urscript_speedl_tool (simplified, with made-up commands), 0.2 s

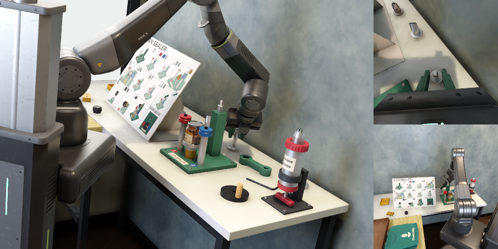R 254 585 1662, -6 79 61, 100 0 9, 30. Base. Camera 642, 5 33 94, 99 -14 0

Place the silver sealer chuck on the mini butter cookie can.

speedl(in_tool([-0.024, -0.003, 0.052, 0.00, 0.00, 0.00]), a=5)
rq_move(186)
set_base([0.000, 0.000, 0.00])
